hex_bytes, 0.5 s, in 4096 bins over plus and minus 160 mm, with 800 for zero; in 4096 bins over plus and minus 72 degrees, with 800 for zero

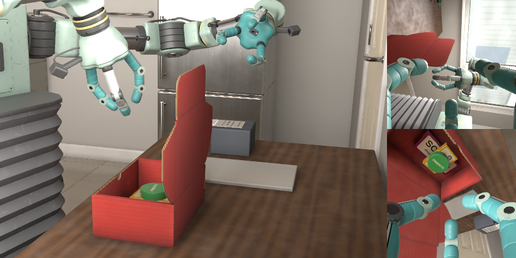R -127 196 946, 29 92 28, -16 -24 96, 32, tips 0 -24 147, 21 12 147, -21 12 147. L 105 92 1109, -36 17 -92, 42 -85 -32, 65, tips 0 41 146, 35 -20 146, -35 -20 147. Base. Camera 1205, 0 25 97, 100 -2 0

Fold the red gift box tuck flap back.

83F7B27CC7F57F7801C768008008008008008008008008007C98238738048038028A880080080080080080080080080080C3DA8B8
